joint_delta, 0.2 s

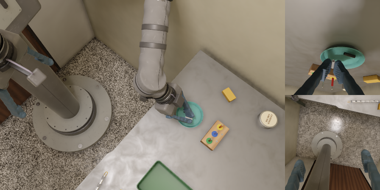R joints 113 34 -76 124 -102 124 -138, 327 -94 1173, 0 0 -100, 18 -98 0, 124. L joints 89 23 -118 89 -154 68 78, 684 123 837, 61 7 -79, -11 99 0, 6. Camera 666 -147 1736, -17 27 -95, 86 51 -1

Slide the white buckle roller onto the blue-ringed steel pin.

L524495486494557481406501
